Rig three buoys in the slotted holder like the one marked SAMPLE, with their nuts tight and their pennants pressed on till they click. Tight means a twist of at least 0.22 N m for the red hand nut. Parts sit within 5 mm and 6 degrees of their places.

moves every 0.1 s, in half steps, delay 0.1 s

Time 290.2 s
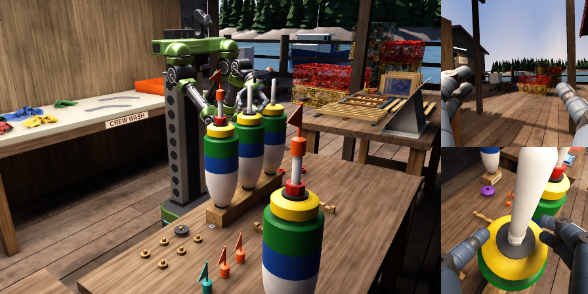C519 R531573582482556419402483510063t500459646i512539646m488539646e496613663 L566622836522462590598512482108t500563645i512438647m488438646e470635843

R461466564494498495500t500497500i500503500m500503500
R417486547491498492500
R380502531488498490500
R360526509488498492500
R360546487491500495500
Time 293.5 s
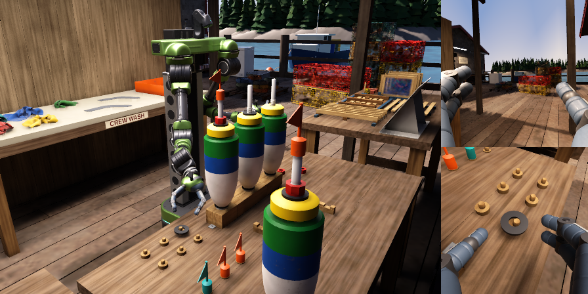C519 R466662533482553417402484510068t500457646i512542646m488542646e450636667 L566622836522462590598512482108t500563645i512438647m488438646e470635843

hold
hold
R496516483
R490532465
R488546450
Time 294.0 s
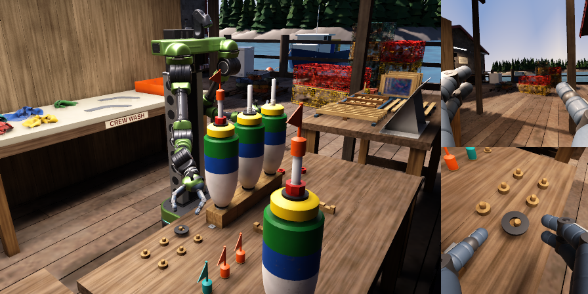C519 R466663531482553417402483510068t500457646i512542646m488542646e450634664 L566622836522462590598512482108t500563645i512438647m488438646e470635843

R488548447
R488542455500498500500
R492530467t500504500i500496500m500496500
R494516482t500512500i500488500m500488500
hold
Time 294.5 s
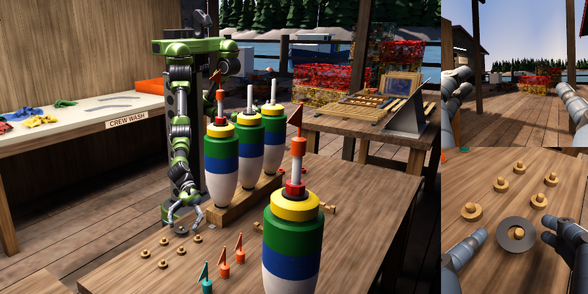C519 R464673521483553417402483510065t500458646i512540646m488540646e450624653 L566622836522462590598512482108t500563645i512438647m488438646e470635843

R500500500500502500500t500512500i500488500m500488500
R500498503t500502499i500499500m500499500
Rt500503499i500499500m500498500
Rt500507498i500498499m500494499
Rt500509498i500495499m500492498
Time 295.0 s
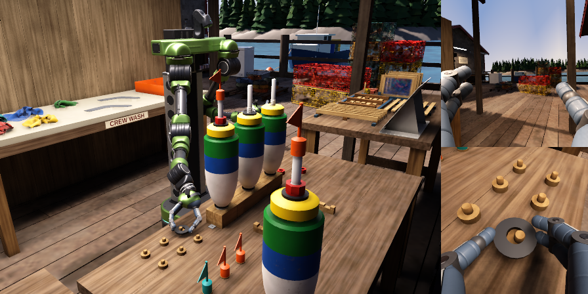C519 R464673520482553417402483511047t500468645i512530646m488533647e450623653 L566622836522462590598512482108t500563645i512438647m488438646e470635843

R500492503t500510498i500494499m500490498
R500464503i500495499m500488498
R500434503
R495410512501500498500m500487498
R489400522504500495500
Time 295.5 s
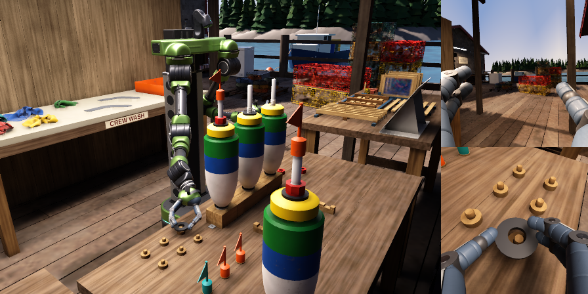C519 R464667520482553417402483510041t500471645i512524645m488534647e450625655 L566622836522462590598512482108t500563645i512438647m488438646e470635843

R481384537504500493500
R478370550505500491500
R480358562505502491500
R486354568508504491500
R495354570508506491500
